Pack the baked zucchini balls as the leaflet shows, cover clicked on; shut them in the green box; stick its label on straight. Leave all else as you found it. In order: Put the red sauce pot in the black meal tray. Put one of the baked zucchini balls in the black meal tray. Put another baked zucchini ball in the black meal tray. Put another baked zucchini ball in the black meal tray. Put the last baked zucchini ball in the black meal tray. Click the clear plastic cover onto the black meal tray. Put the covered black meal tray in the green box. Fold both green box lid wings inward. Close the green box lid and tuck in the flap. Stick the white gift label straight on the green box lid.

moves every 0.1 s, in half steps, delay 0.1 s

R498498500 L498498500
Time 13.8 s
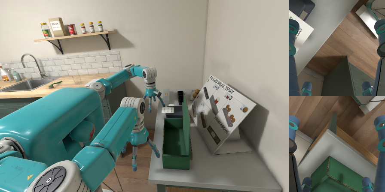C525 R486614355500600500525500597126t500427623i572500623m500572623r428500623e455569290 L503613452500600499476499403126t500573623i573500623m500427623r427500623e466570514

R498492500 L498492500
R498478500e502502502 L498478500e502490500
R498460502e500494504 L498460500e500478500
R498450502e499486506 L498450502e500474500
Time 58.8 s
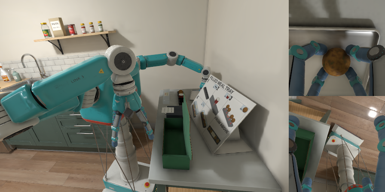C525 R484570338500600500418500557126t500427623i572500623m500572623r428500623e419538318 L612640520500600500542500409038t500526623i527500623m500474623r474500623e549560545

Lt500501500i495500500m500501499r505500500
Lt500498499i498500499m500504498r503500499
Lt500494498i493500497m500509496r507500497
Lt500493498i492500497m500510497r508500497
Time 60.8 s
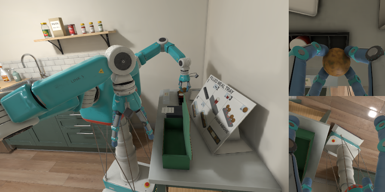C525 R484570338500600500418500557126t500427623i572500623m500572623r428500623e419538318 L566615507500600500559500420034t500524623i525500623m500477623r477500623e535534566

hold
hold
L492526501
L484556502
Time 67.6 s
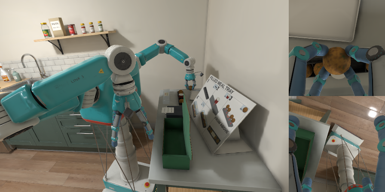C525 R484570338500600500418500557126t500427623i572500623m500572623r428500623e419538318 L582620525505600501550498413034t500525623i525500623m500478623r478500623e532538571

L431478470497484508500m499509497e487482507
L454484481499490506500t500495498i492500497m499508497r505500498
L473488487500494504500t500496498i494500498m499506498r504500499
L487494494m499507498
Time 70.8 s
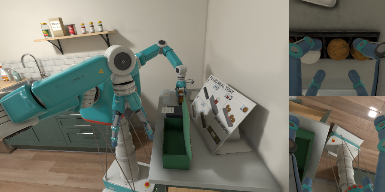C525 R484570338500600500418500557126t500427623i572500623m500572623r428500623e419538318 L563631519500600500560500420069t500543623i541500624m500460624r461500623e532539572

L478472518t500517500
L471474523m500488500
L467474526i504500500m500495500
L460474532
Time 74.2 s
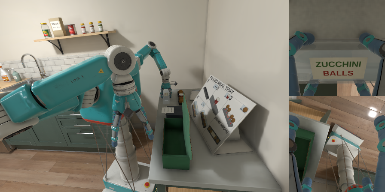C525 R484570338500600500418500557126t500427623i572500623m500572623r428500623e419538318 L535641542500600500560500420085t500550623i550500623m500451623r452500623e508541591

Lt500487499i478500497m500522497r521500497
Lt500481498i471500495m500529494r529500494
Lr527500494
Lm500525495
L500492500
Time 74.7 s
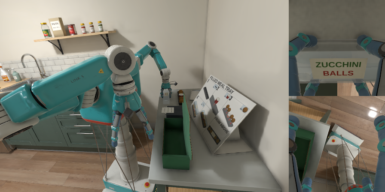C525 R484570338500600500418500557126t500427623i572500623m500572623r428500623e419538318 L535641542500600500560500420076t500546623i545500623m500457623r457500623e508541591

L500472500
L502450498r524500495
L513434495
L527426489
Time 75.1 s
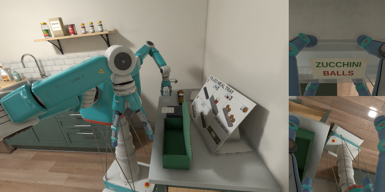C525 R484570338500600500418500557126t500427623i572500623m500572623r428500623e419538318 L536634542500600500560500420076t500546623i545500623m500457623r458500623e505539592

L557424480
L582430471
L593450464e567486461
L595472464e574486452
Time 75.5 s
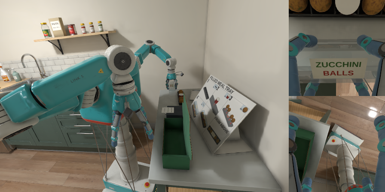C525 R484570338500600500418500557126t500427623i572500623m500572623r428500623e419538318 L550619537500600500560500420076t500546623i545500623m500457623r458500623e507537591

L584492469e568492453
L563506477e553500462
L538508486e533502474
L517506494
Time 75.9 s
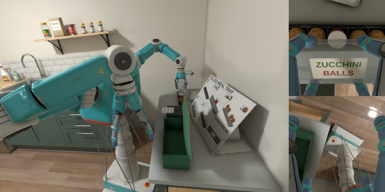C525 R484570338500600500418500557126t500427623i572500623m500572623r428500623e418538318 L567618531499600500560500420076t500546623i545500623m500457623r458500623e521535581

hold
hold
Li475501495r523501495
Li475501495r523501495
L500502500i475501495r523501495
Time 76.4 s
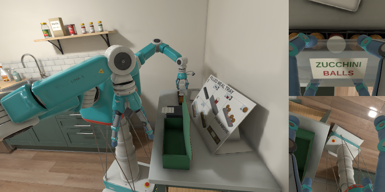C525 R484570338500600500418500557126t500427623i572500623m500572623r428500623e419538318 L568619530500600500560500420076t500546623i545500623m500457623r458500623e523536579

L502524502500502500500i475502495r523501495
L504546504500504500500i475502495r523501495
L504544502i475502495r523502495
L500528500i475502495r523502495
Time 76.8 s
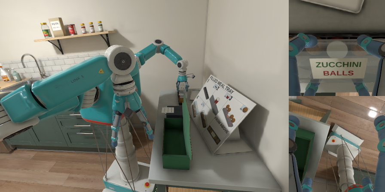C525 R484570338500600500418500557126t500427623i572500623m500572623r428500623e419538318 L569626530500600500559500419076t500546623i545500623m500457623r458500623e525537578

L498512500i475502495r523502495
Li475502495r523502495
Li475502495r523502495
Li475502495r523502495
L498498502i475502495r523502495
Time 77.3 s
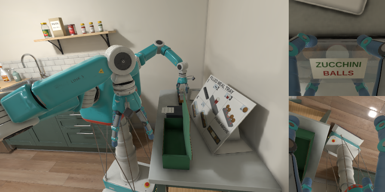C525 R484570338500600500418500557126t500427623i572500623m500572623r428500623e419538318 L569628530500600500559500419076t500546623i545500623m500457623r458500623e526539577

L500512502i475502495r523502495
L500526502i475502495r523502495
L500528500i475502495r523502495
L500526502i475502495r524502495
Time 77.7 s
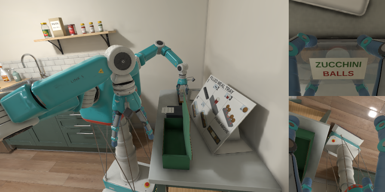C525 R484570338500600500418500557126t500427623i572500623m500572623r428500623e419538318 L569631530500600500559500419077t500546623i545500623m500456623r457500623e527540577

L500534502
L498540502
L498546504500500498500
L497552506
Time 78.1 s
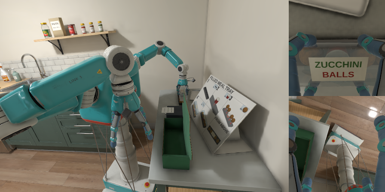C525 R483570338500600500418500557126t500427623i572500623m500572623r428500623e419538318 L569632530499600500559500419078t500547623i547500623m500456621r456500621e529541576

R506498503 L504498502500500500500
L504500502
hold
hold
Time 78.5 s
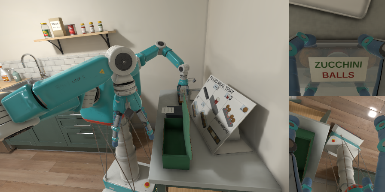C525 R484570338500600500418500557126t500427623i572500623m500572623r428500623e419538318 L570633530497600500558502419079t500548623i547500623m500455623r455500622e529541576

hold
L500504502
hold
L500500502
hold
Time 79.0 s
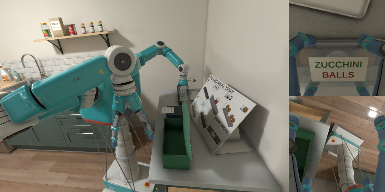C525 R484570338500600500418500557126t500427623i572500623m500572623r428500623e419538318 L570632530498600500558501419079t500548623i547500623m500455623r455500622e529541576

L500498502
L498478502
L496452502
L494438501500500496500
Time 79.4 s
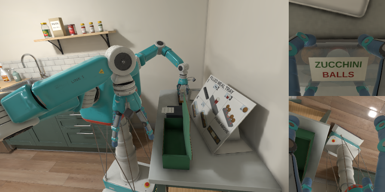C525 R484570338500600500418500557126t500427623i572500623m500572623r428500623e419538318 L570630530498600500559501419079t500548623i547500623m500455623r455500623e528540577

L490444503
L492464501500498498500
L498484502
hold
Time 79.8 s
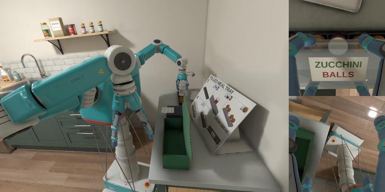C525 R484570338500600500418500557126t500427623i572500623m500572623r428500623e419538318 L568620531501600500559500419079t500548623i547500623m500455623r455500623e523537580

L498498500
L498498500
hold
L496508500498500496500
L490522499497500492500
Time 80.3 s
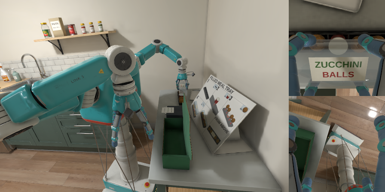C525 R484570338500600500418500557126t500427623i572500623m500572623r428500623e419538318 L568620531501600500559499419079t500548623i547500623m500455623r455500623e523537580

L486530500497500490500
L488532501497500490500
L492528501
L496524500498500498500
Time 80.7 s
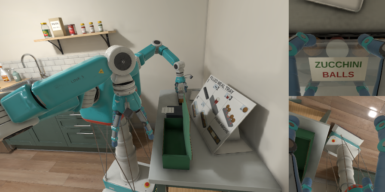C525 R484570338500600500418500557126t500427623i572500623m500572623r428500623e419538318 L566627531508600498559494420079t500548623i547500623m500455623r455500623e522539581

L498514500
hold
hold
L500512502502500498500e507498495
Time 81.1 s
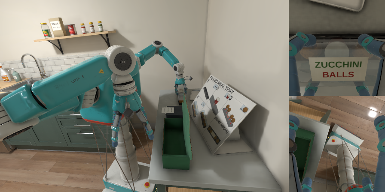C525 R484570338500600500418500557126t500427623i572500623m500572623r428500623e419538318 L566630530508600497559493420079t500548623i547500623m500455623r455500623e523540581

L500524502e513502489
L500526500
L500522500
L498520502500498500500
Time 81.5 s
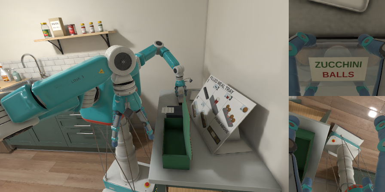C525 R484570338500600500418500557126t500427623i572500623m500572623r428500623e419538318 L566635531509600498559494419079t500548623i547500623m500455623r455500623e525541580

L498518502
L500518500
L498518500
L498522502
